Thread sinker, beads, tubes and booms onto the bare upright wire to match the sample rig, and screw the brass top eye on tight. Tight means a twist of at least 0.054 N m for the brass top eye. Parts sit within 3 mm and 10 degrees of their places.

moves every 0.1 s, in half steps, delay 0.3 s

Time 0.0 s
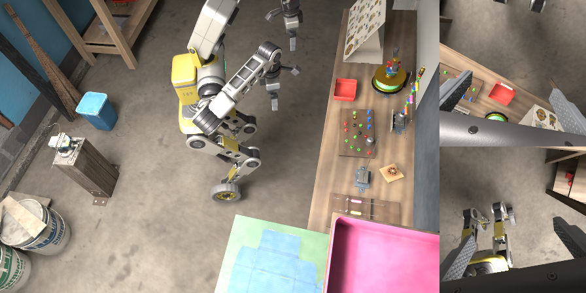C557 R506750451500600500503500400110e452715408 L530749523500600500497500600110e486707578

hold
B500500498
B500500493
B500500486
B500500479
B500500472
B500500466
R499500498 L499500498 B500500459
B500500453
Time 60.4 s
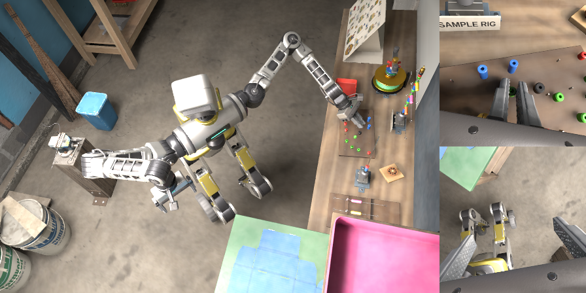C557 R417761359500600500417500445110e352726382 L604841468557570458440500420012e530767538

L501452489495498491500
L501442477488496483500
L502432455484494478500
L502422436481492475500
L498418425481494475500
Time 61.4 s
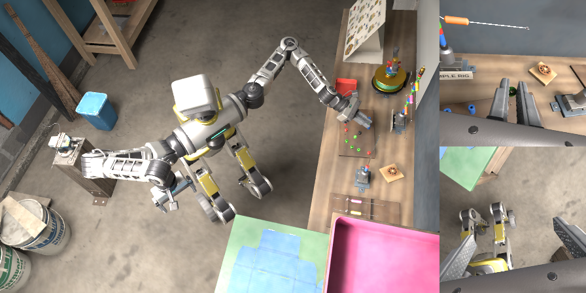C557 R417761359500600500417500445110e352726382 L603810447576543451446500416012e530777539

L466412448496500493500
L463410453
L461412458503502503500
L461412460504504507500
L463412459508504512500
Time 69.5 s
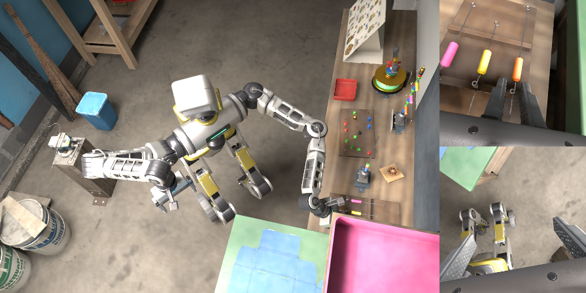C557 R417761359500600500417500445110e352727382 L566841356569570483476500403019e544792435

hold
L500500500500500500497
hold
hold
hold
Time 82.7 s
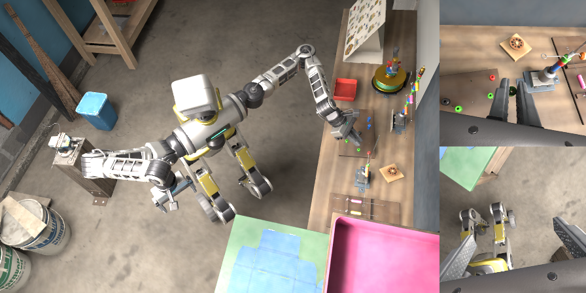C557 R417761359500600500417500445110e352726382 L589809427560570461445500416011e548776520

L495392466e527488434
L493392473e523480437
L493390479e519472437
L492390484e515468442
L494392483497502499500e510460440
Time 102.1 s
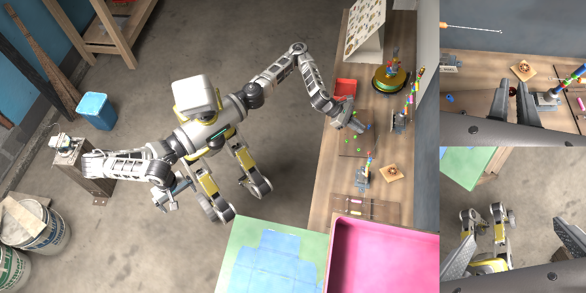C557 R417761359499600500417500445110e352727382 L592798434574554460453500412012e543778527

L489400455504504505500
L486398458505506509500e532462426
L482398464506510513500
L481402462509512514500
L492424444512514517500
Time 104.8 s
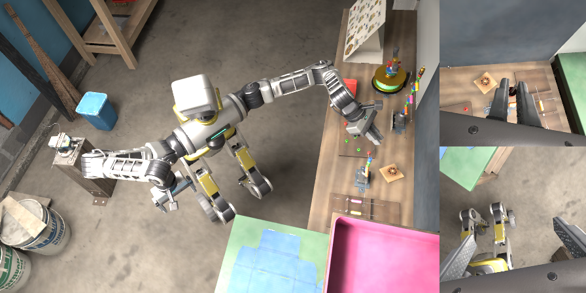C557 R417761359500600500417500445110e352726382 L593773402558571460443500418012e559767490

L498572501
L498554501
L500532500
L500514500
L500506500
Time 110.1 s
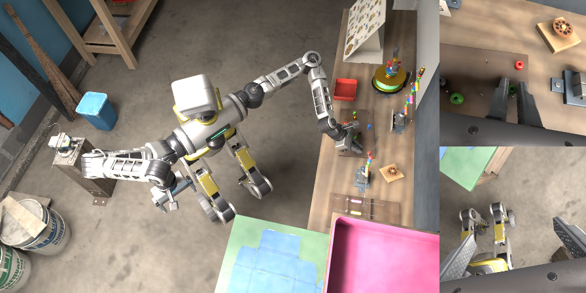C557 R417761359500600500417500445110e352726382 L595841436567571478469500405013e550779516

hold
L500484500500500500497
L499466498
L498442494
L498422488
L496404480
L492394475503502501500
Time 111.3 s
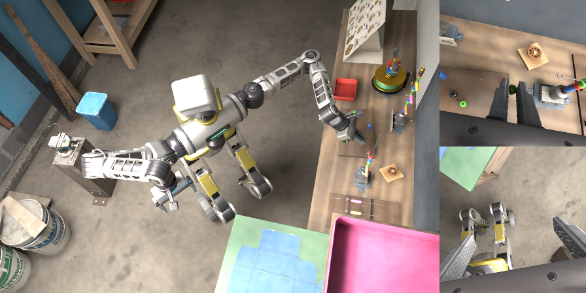C557 R417761359499600500417500445110e352726382 L593809430566572477467500406012e552777514

L475386483499512498500
L473390484499516498500
L473392482499518498500
L477392470499520498500
L487400456499520498500
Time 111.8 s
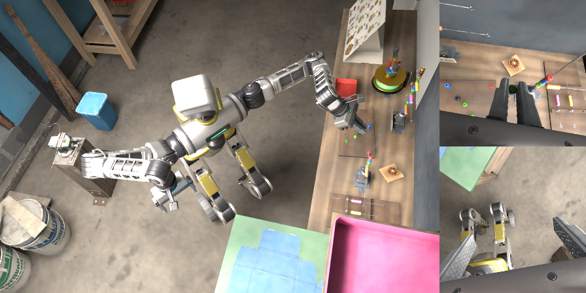C557 R417761359499600500417500445110e352726382 L586780425564571470457500410012e555771505

L511430433500516500500e510460434
L534462419500510500500
L545490426
L543506446
L530508469
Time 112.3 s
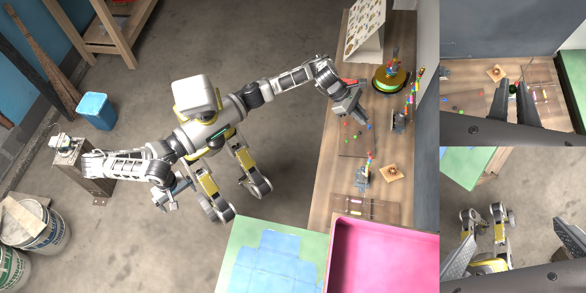C557 R417761359499600500417500445110e352726382 L585756413558571460443500418012e558761489

L516506486
hold
hold
hold
hold
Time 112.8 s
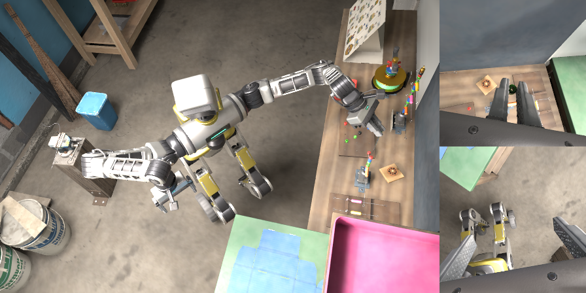C557 R417761359500600500417500445110e352726382 L592756403558571460442501418012e558761482

hold
hold
L501500502
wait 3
L500506500
L500510500
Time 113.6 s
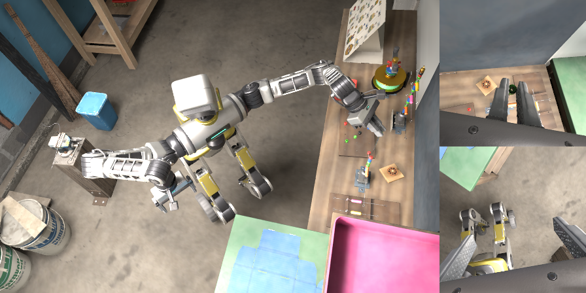C557 R417761359500600500417500445110e352726382 L592756403558571460442501418012e558761483

L500514500
L499516498
L499526498
L500538500
L501556502
L500570500
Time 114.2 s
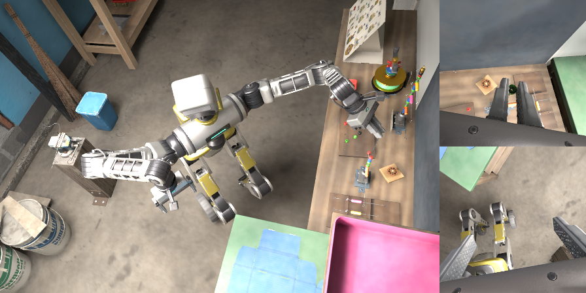C557 R417761359500600500417500445110e352726382 L592759403558570459442500418012e559763484

L500580500
L500584500
L500584500
L500580500501502502500
L500566500
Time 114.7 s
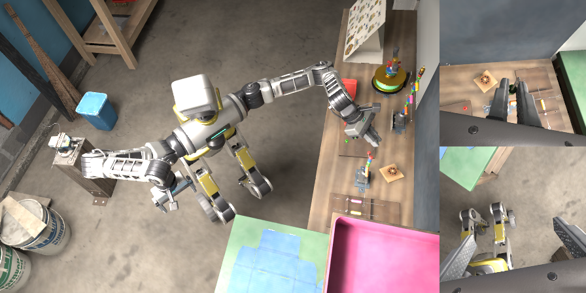C557 R417761359500600500417500445110e352726382 L592777403558570460443501418012e559770491

L500548500
L500528500
L500514500
L500504500
hold
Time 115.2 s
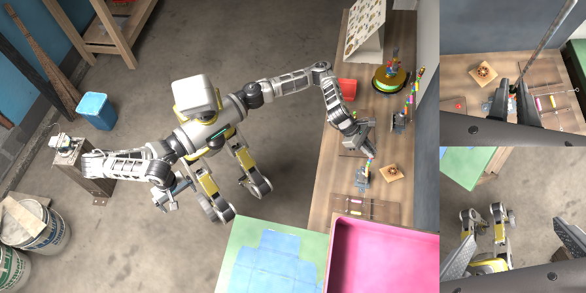C557 R417761359500600500417500445110e352726382 L592794403557571459442500419012e559775495

hold
L500502500500498500513
hold
hold
hold
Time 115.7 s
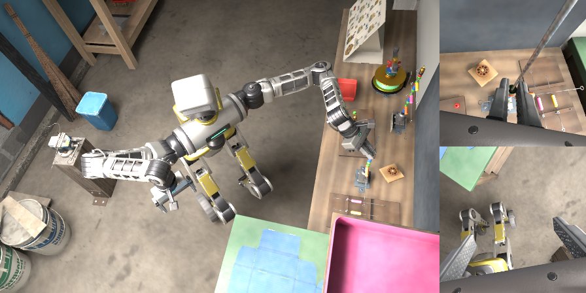C557 R417761359500600500417500445110e352726382 L592795403558571459442500419015e559775495

L490494508
L473488520
L454484528500498500500
L441486530500494500500e494490519
L444508508500488500500
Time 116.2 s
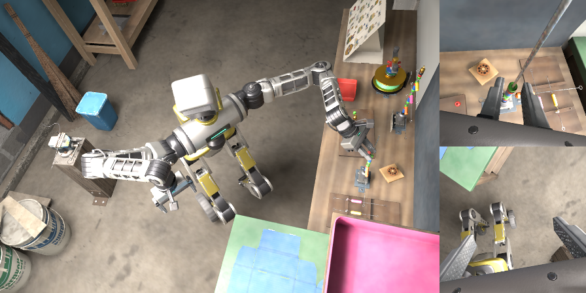C557 R417761359500600500417500445110e352726382 L590794405558571460442500418025e558775496

L457542472500482500500
L472572442500480500503
L486582431501482502500
L491582434501484502500
L491582434500484500500
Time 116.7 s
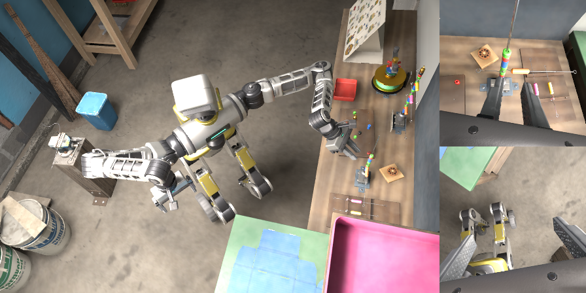C557 R417761359500600500417500445110e352726382 L577800402563570467453500412027e559775490

L487582435500482500500e494522407
L480580435500478500500e487528403
L482574447500478500500e482532415
L491570467500484500500e484534446
L499550485499490498500e491520472
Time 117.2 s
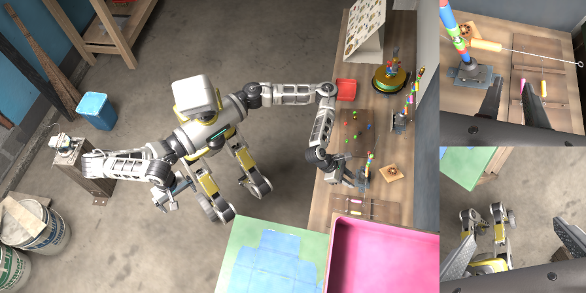C557 R417761359500600500417500445110e352727382 L574822384567571478469500405028e559782465

Le496506489
L499502498
hold
hold
L500516500500502500495
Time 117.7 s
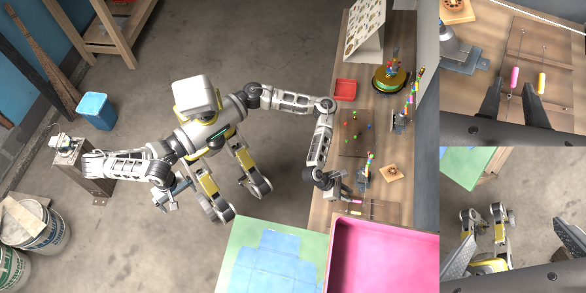C557 R417761359500600500417500445110e352726382 L573833380569571484477500403028e556786457

L497532499
L498538501500502500494
L499532498
L501522502
L500510500
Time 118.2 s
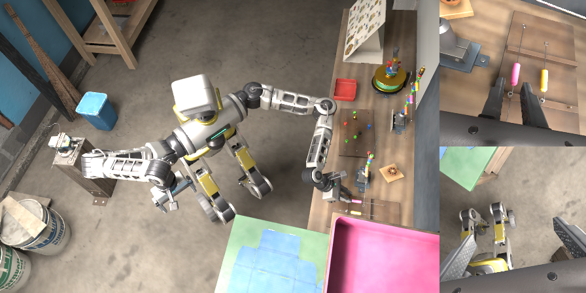C557 R417761359500600500417500445110e352726382 L572838380569571483476500403020e556789457

hold
hold
L500500500500500500495
hold
L500500500500500500495
hold
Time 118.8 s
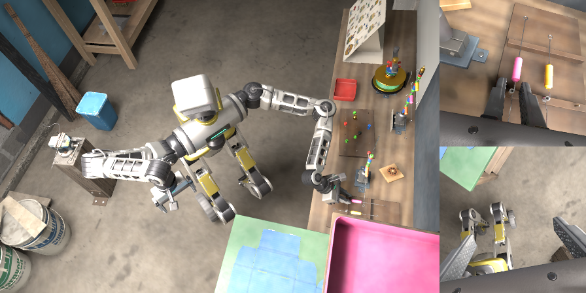C557 R417761359500600500417500445110e352726382 L573841380569571483476500403020e556790457

L500500500500500500497
hold
L500500500500500500497
hold
hold
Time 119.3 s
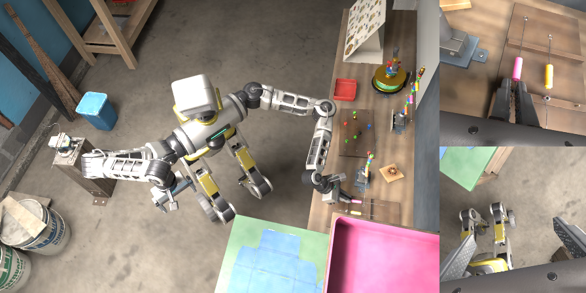C557 R417761359500600500417500445110e352726382 L573841380569571483476500403008e556790457

hold
L500484500
L494470502501502502500
L473462509501510504500
L447460518501520504500
L428458526502530506500
L423454534503534508500
L427446539504536505500
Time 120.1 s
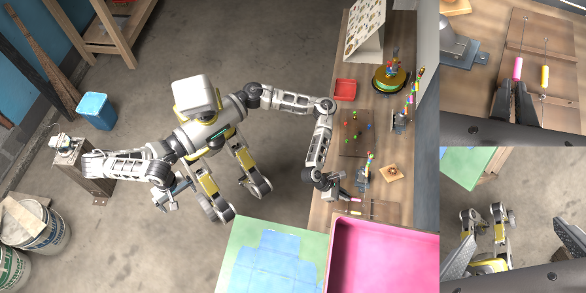C557 R417761359500600500417500445110e352726382 L569835381567572480471500404008e557787460

L434440541504538505500
L447428543504538505500
L462418544503538503500
L478408543501536502500e498458577
L494404540501536502500
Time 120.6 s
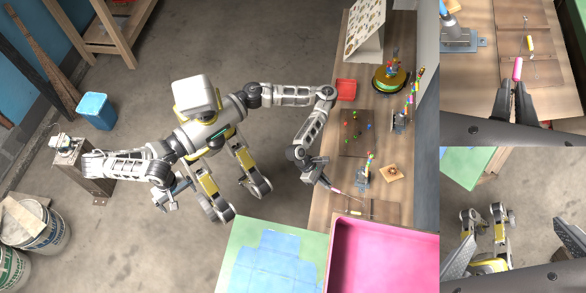C557 R417761359500600500417500445110e352726382 L550821391553576462442500419008e560780474

L510400537501534502500
L521400533500534500500
L533404529499532498500
L544406525497530499500
L554410522497530499500
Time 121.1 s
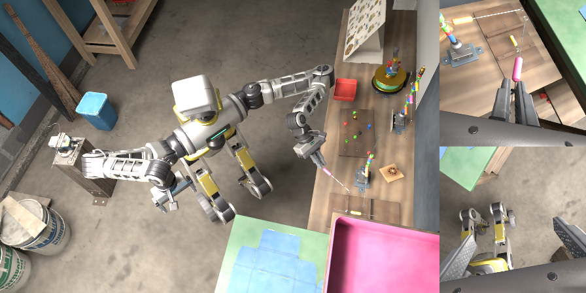C557 R417761359500600500417500445110e352727382 L547795402538576448419500442008e559772494

L561414518497530499500
L568420513497528499500
L573426511496528499500e500482494
L580434505495530497500
L584440500495532497500
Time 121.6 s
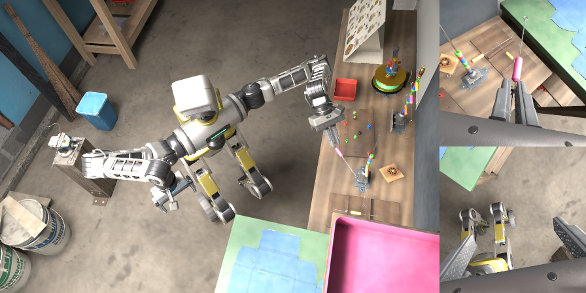C557 R417761359500600500417500445110e352727382 L561771408522575437406500467008e557770501

L591454489495532497500
L590466481495532497500
L569490473497526499500
L542510469497520499500
L522514476499512498500
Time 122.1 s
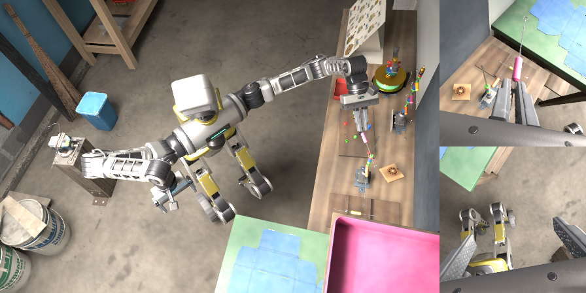C557 R417761359500600500417500445110e352726382 L583755407503572431400500496008e558765490

L510508486
L503502495499500498500
hold
hold
L500504500
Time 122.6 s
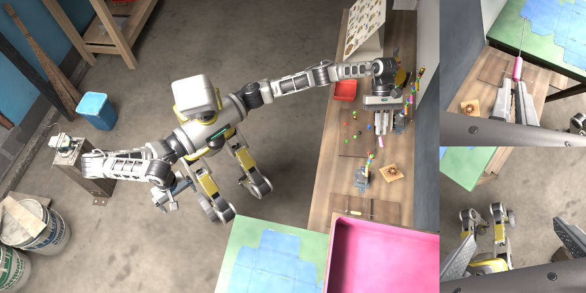C557 R417761359500600500417500445110e352726382 L591756402494571430400500509008e559763483

L500508500
L500514500
L500514500
L501510502
hold
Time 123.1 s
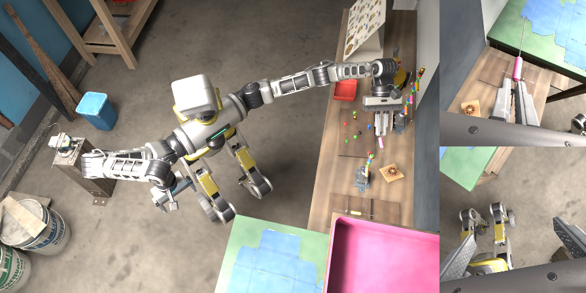C557 R417761359500600500417500445110e352726382 L591757402494571430400501509008e559765484

hold
hold
L502514499
L502530499500502500500
L503546501500506500500
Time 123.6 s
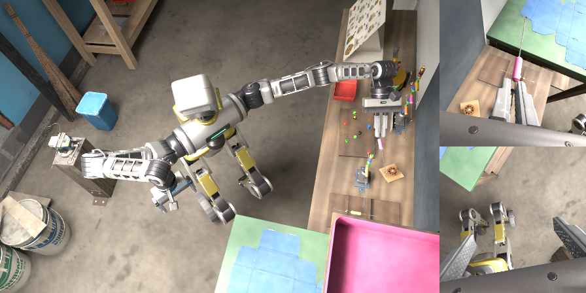C557 R417761359500600500417500445110e352726382 L591759402494571429400501509008e559765485

L501558502500510500500
L500572500500514500500
L501580502500516500500
L501582502500516500500
L501576502500516500500
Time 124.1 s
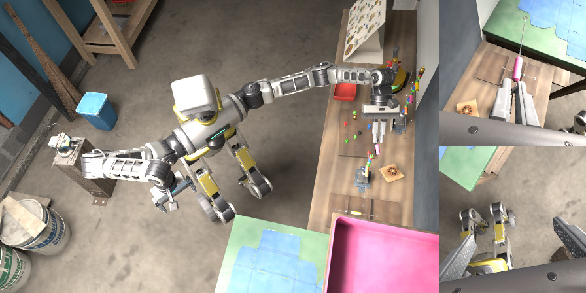C557 R417761359500600500417500445110e352726382 L591772402489571430401500516008e559771489

L500564500502514499500
L500548500500510500500
L502530499500506500500
L503514501
hold
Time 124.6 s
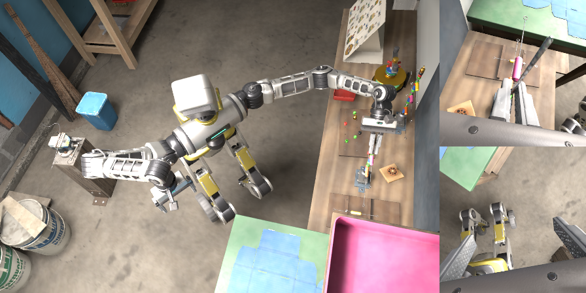C557 R417761359500600500417500445110e352726382 L591790402480571432404500529008e559777491

L503502501
hold
hold
hold
L503500501500498500512
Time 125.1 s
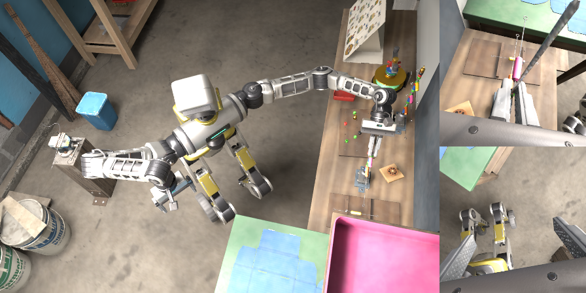C557 R417761359500600500417500445110e352726382 L591792402479571432405500530008e559778491

hold
L500500500
hold
L502496512
L509488535
L516476556500496500500
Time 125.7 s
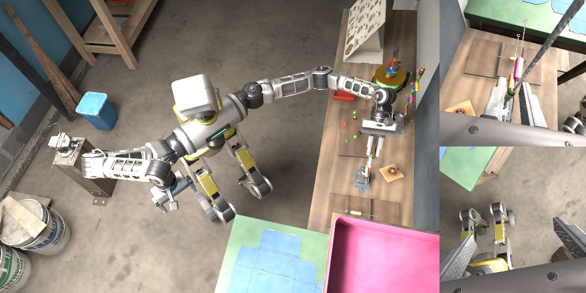C557 R417761359500600500417500445110e352726382 L591792402479571432404500529020e559778492

L519468570500488500500
L518458578498478501503
L514450586498468501500
L507448586498462501500
L503452579500462500500
